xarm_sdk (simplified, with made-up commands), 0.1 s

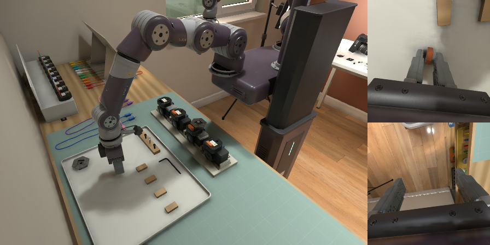R 347 45 221, 0 0 -100, 0 100 0, 94. L 40 673 31, 0 0 -100, -97 26 0, 22. Base. Camera -533 795 657, 65 -45 -62, -57 -82 0
right.set_servo_cartesian([347.1, 44.9, 220.6, -179.9, -0.1, -180.0])
right.set_gripper_position(850)
left.set_servo_cartesian([40.0, 673.5, 31.3, -179.9, -0.3, -104.9])
left.set_gripper_position(198)
base.move(0.0, 0.0, 0.0)

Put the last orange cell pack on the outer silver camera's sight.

right.set_servo_cartesian([346.9, 44.6, 220.6, -179.9, -0.1, -180.0])
left.set_servo_cartesian([39.7, 673.5, 29.2, -179.8, 0.2, -104.9])
left.set_gripper_position(0)
base.move(-0.1, 0.0, 0.0)
